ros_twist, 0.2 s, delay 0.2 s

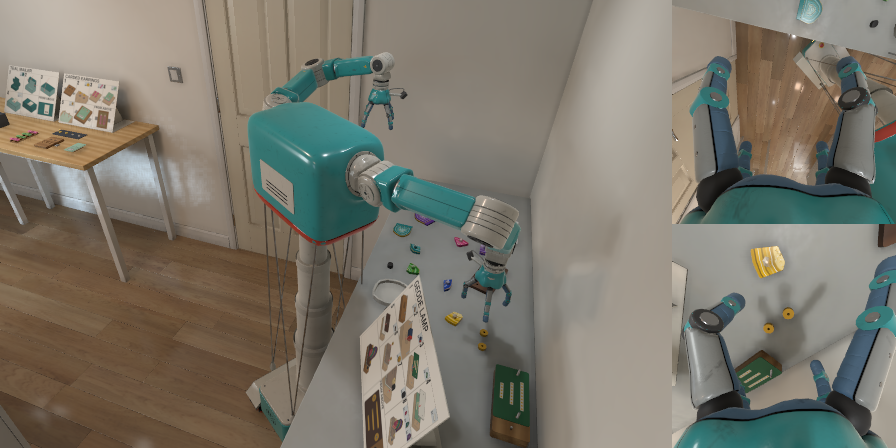R 265 -522 143, 2 0 -100, 62 -78 1, 104, tips 0 -59 123, 96 0 108, 0 59 123, -93 0 111. L 422 175 439, 0 0 -100, 0 -100 0, 126, tips 0 73 123, 73 0 123, 0 -73 123, -73 0 123. Base. Camera -665 -996 1058, 50 65 -57, 80 -60 2

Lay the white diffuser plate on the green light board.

right_twist: {linear: {x: 0.001, y: 0.003, z: -0.001}, angular: {x: 0.00, y: 0.00, z: 0.00}}
right_gripper: {position: 0.105}
right_thumb: {thumb_x: 0.000, thumb_y: 0.000, thumb_z: 0.000}
right_index: {index_x: 0.000, index_y: 0.000, index_z: 0.000}
right_middle: {middle_x: 0.000, middle_y: 0.000, middle_z: 0.000}
right_ring: {ring_x: 0.000, ring_y: 0.000, ring_z: 0.000}
left_twist: {linear: {x: 0.001, y: 0.002, z: 0.000}, angular: {x: 0.00, y: 0.00, z: 0.00}}
left_gripper: {position: 0.126}
left_thumb: {thumb_x: 0.000, thumb_y: 0.000, thumb_z: 0.000}
left_index: {index_x: 0.000, index_y: 0.000, index_z: 0.000}
left_middle: {middle_x: 0.000, middle_y: 0.000, middle_z: 0.000}
left_ring: {ring_x: 0.000, ring_y: 0.000, ring_z: 0.000}
cmd_vel: {linear: {x: 0.153, y: -0.011}, angular: {z: 0.61}}
